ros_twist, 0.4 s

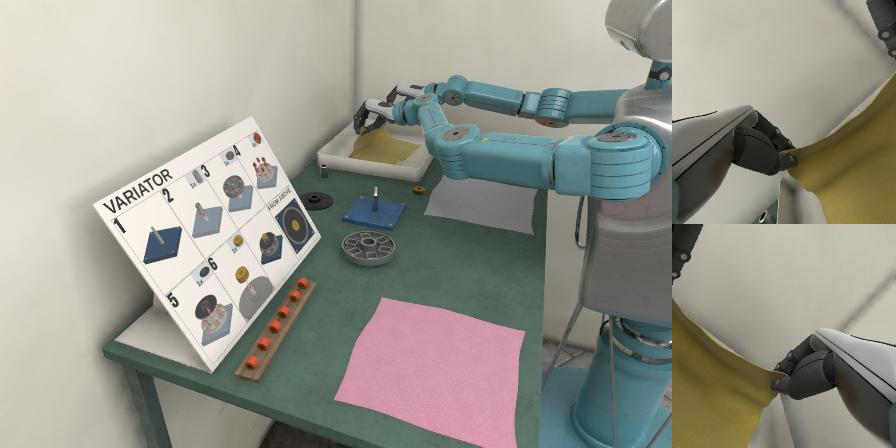R 861 -153 105, 60 13 -79, 77 17 61, 0, tips 15 40 124, 23 50 126, 4 49 125. L 819 42 106, 60 12 -79, -77 -17 -61, 0, tips 16 -39 125, 22 -51 126, 4 -46 125. Base. Camera -33 1071 565, 59 -63 -50, -74 -68 0

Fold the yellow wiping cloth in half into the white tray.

right_twist: {linear: {x: -0.042, y: -0.009, z: -0.045}, angular: {x: -0.03, y: 0.11, z: 0.00}}
right_gripper: {position: 0.000}
right_thumb: {thumb_x: 0.000, thumb_y: 0.000, thumb_z: 0.000}
right_index: {index_x: 0.000, index_y: 0.000, index_z: 0.000}
right_middle: {middle_x: 0.000, middle_y: 0.000, middle_z: 0.000}
left_twist: {linear: {x: -0.041, y: -0.008, z: -0.045}, angular: {x: -0.02, y: 0.09, z: 0.00}}
left_gripper: {position: 0.000}
left_thumb: {thumb_x: 0.000, thumb_y: 0.000, thumb_z: 0.000}
left_index: {index_x: 0.000, index_y: 0.000, index_z: 0.000}
left_middle: {middle_x: 0.000, middle_y: 0.000, middle_z: 0.000}
cmd_vel: {linear: {x: 0.000, y: 0.000}, angular: {z: 0.000}}
